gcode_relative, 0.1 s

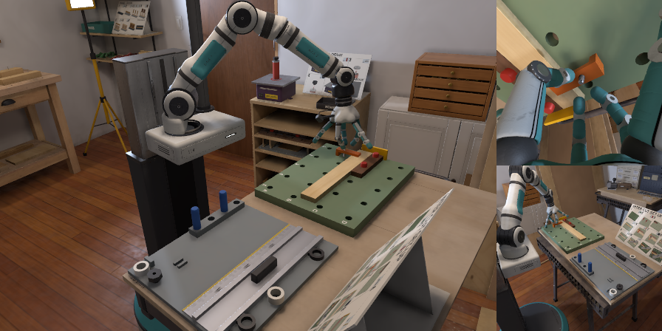R 479 434 942, 16 -2 -99, -8 100 -3, 33, tips 0 -23 146, 113 -36 129, 14 20 146, -15 20 146, -110 -36 131. Base. Camera 1155 -700 1523, -65 60 -46, 70 72 -5

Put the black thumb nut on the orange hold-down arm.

G91 G1 X-0.3 Y-0.2 Z8.9 A0.0 B0.0 C0.0 S34.9
